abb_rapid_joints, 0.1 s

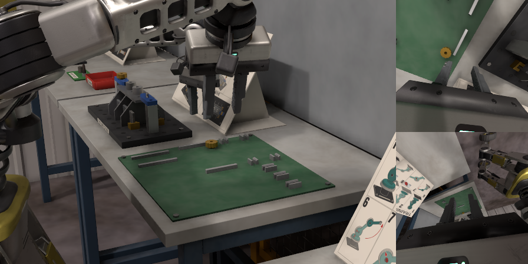R joints 138 65 -121 98 -48 91 -63, 399 -279 1129, -4 40 -92, -100 -8 1, 30. L joints 52 72 -51 97 -101 93 53, 418 419 910, 0 0 -100, -54 84 0, 46. Torso joints 408. Base. Camera 294 -1198 1395, 7 95 -32, 100 -8 -4
T_ROB_R: MoveAbsJ [137.6,65.1,-120.7,98.1,-48.2,90.5,-62.7], vmax, fine, tool0;
T_ROB_R: g_MoveTo 29.9;
T_ROB_L: MoveAbsJ [51.8,72.0,-51.3,96.7,-100.8,93.2,53.5], vmax, fine, tool0;
T_ROB_L: g_MoveTo 46.1;
Set_torso [408.5];
Set_base [0.0,0.0,0.0];

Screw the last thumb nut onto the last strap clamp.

T_ROB_R: MoveAbsJ [137.7,65.1,-120.7,98.1,-48.2,90.5,-62.6], vmax, fine, tool0;
T_ROB_L: MoveAbsJ [52.7,64.9,-52.2,94.8,-104.7,94.3,66.7], vmax, fine, tool0;
Set_base [-0.3,0.0,0.0];
